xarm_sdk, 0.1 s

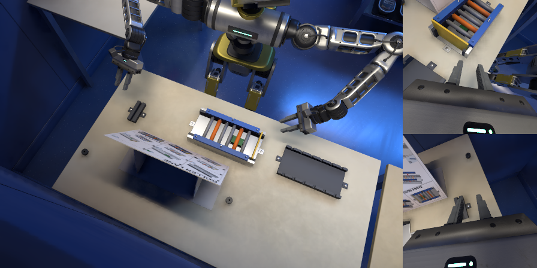R 403 -403 1001, 70 -13 -70, -18 -98 0, 30. L 314 270 942, 24 -67 -70, -94 -35 1, 32. Base. Camera 889 117 1979, -37 -13 -92, -35 94 1
right.set_servo_cartesian([403.1, -403.1, 1001.4, 179.9, -45.2, -10.1])
right.set_gripper_position(233)
left.set_servo_cartesian([313.9, 269.8, 942.0, 179.3, -45.5, -69.0])
left.set_gripper_position(247)
base.move(0.0, 0.0, 0.0)

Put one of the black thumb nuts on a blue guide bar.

left.set_servo_cartesian([330.1, 265.0, 942.0, 179.3, -45.5, -68.3])
